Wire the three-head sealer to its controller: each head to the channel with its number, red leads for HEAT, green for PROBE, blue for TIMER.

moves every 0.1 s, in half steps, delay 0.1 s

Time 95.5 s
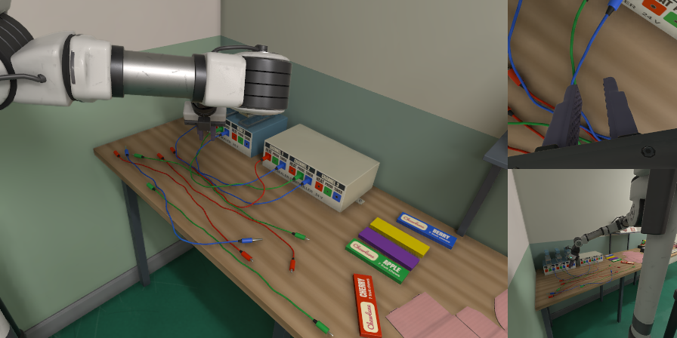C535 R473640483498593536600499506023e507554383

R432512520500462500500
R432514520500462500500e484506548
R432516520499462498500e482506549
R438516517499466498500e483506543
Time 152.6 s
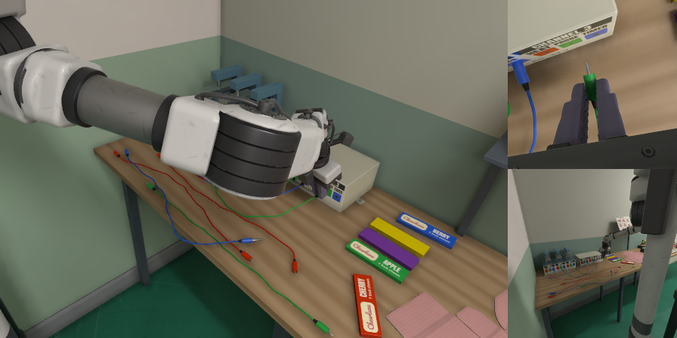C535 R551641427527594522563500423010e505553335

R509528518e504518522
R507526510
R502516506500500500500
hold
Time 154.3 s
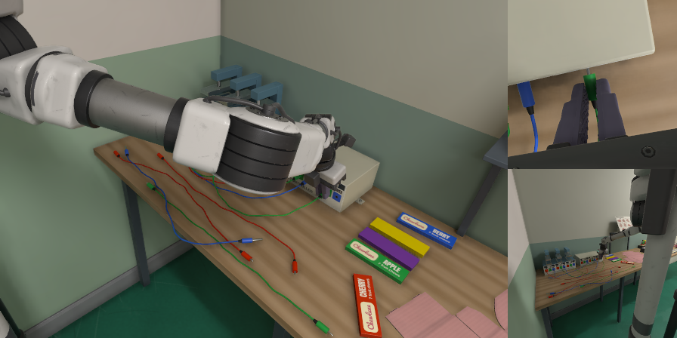C535 R554647434524594524571500430010e506558343

R517500515
R518500517504500495500
R520500520505500494500
R521500521
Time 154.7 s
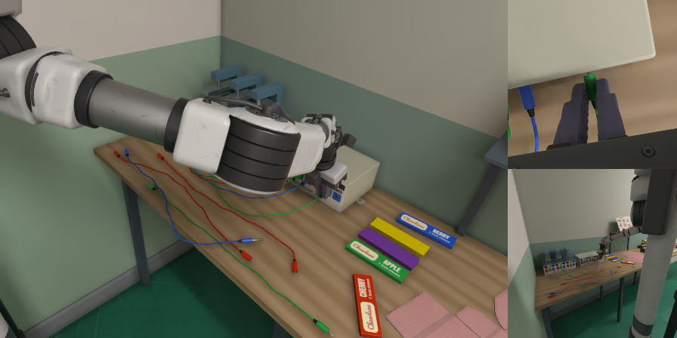C535 R555647434524594524572500430010e506559344

R519500518
hold
hold
R508500507503500498500
R500500500502500499500e500494497
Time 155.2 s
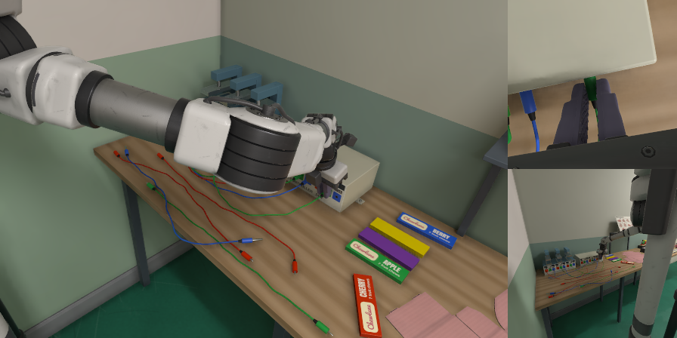C535 R555647435524594525571500430010e506559344

R499500498
R499500498
R499500498
hold
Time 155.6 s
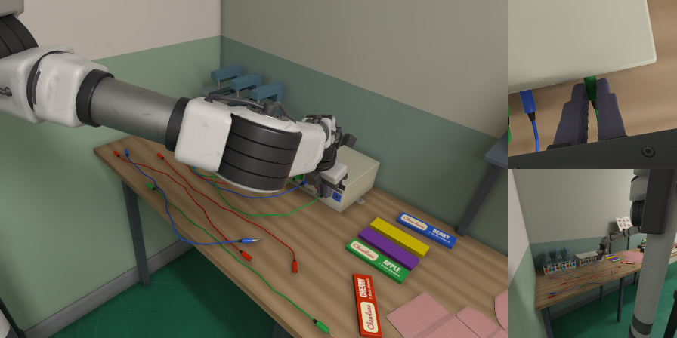C535 R555647435525594525571500430010e506558344

R499500498498500501510
R499500498498500501507
hold
hold
R499498498
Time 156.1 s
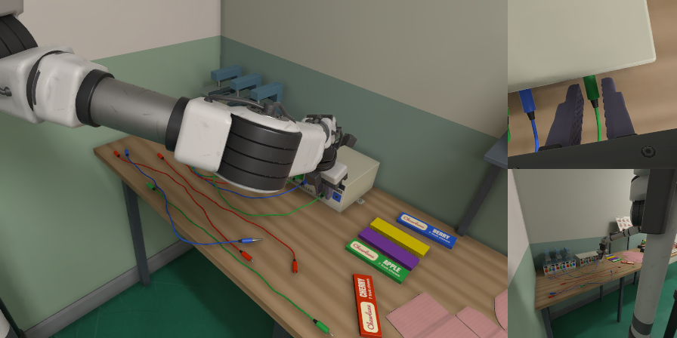C535 R555647435524594525571500430017e506558344

R498488497
R494474492500502500506
R489464486500508500500
R487464480500514500500
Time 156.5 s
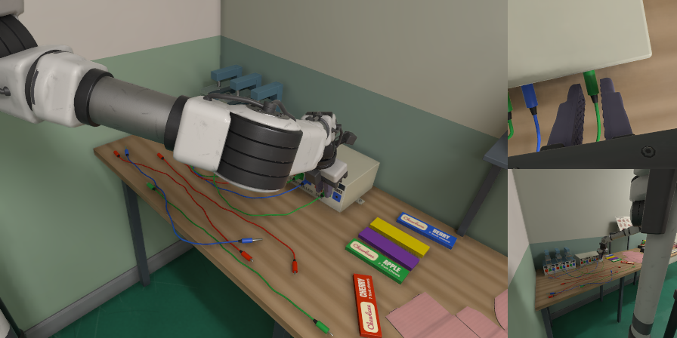C535 R555646434524594525571500430017e506557342

R489478476500524500500e497480480
R492492473500532500500e497488482
R494500472500538500500e498496491
R492500470500540500500
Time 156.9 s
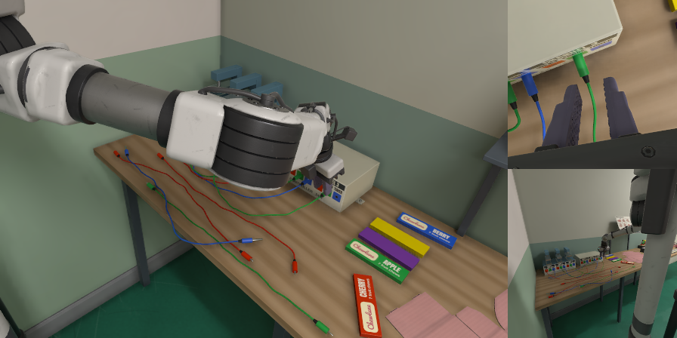C535 R552640429528594521558500419023e506553338

R491500472500540500500
R491500472500538500500
R491500472500538500500
R492500470500540500500e498500494
